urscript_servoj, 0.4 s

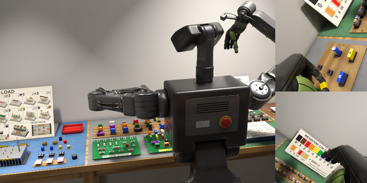R joints 132 58 -81 100 -85 102 -137, 424 -284 469, 0 0 -100, 100 0 0, 96, tips 15 -12 123, 21 106 124, 4 106 125, -13 107 122, -28 104 102. L joints 78 40 -90 98 58 -49 33, 547 93 72, 4 -1 -100, -82 57 -4, 2, tips 15 -34 124, 16 -58 125, 7 -44 65, -10 -41 58, -21 -40 52. Torso joints 449. Base. Camera -997 371 753, 94 -11 -31, -13 -99 -5
servoj([2.2992, 1.0113, -1.4139, 1.7399, -1.4849, 1.7836, -2.3993]) # right
rq_move(0) # right
set_thumb([0.015, -0.012, 0.123]) # right
set_index([0.021, 0.106, 0.124]) # right
set_middle([0.004, 0.106, 0.125]) # right
set_ring([-0.013, 0.107, 0.122]) # right
set_little([-0.028, 0.104, 0.102]) # right
servoj([1.3588, 0.6900, -1.5693, 1.7069, 1.0199, -0.8559, 0.5752]) # left
rq_move(251) # left
set_thumb([0.015, -0.034, 0.124]) # left
set_index([0.016, -0.058, 0.125]) # left
set_middle([0.007, -0.044, 0.065]) # left
set_ring([-0.010, -0.041, 0.058]) # left
set_little([-0.021, -0.040, 0.052]) # left
set_torso([0.449])
set_base([0.000, 0.000, 0.0000])

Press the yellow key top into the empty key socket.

servoj([2.2988, 1.0107, -1.4143, 1.7388, -1.4858, 1.7835, -2.4001]) # right
servoj([1.3681, 0.8265, -1.5734, 1.6640, 1.6959, -0.7930, -0.4629]) # left
rq_move(255) # left
set_thumb([0.017, -0.050, 0.118]) # left
set_index([0.019, -0.042, 0.119]) # left
set_middle([0.007, -0.045, 0.063]) # left
set_ring([-0.011, -0.043, 0.056]) # left
set_little([-0.022, -0.042, 0.051]) # left
set_base([0.000, 0.000, -0.0002])
